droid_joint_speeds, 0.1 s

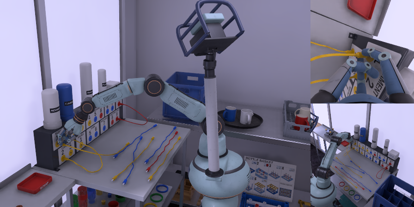R joints -26 44 64 -3 32 35, 683 340 147, 49 26 -83, 87 -20 45, 19, tips 0 29 102, 11 0 144, -13 2 145. Torso joints 286. Base. Camera -283 1545 889, 33 -88 -33, -93 -36 2

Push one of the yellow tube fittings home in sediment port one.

[0.03, 0.09, -0.15, 0.04, 0.06, -0.05, 0.97, 0.000, 0.000, 0.000, 0.000, 0.000, 0.000, 0.000, 0.000, 0.000, 0.000, 0.000, 0.000, 0.00]
